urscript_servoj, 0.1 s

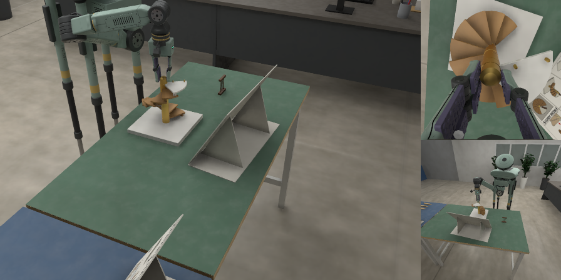R joints 84 112 -68 107 -62 103 90, 610 -171 228, 0 0 -100, 86 51 0, 27. Torso joints 611. Base. Camera 1628 -1172 947, -50 64 -58, 78 62 1
servoj([1.4579, 1.9601, -1.1914, 1.8637, -1.0764, 1.7909, 1.5722])
rq_move(198)
set_torso([0.611])
set_base([0.000, 0.000, 0.0000])

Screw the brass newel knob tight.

servoj([1.4605, 1.9664, -1.1975, 1.8676, -1.0723, 1.7810, 2.0164])
rq_move(221)
set_torso([0.613])
set_base([0.000, 0.000, 0.0001])
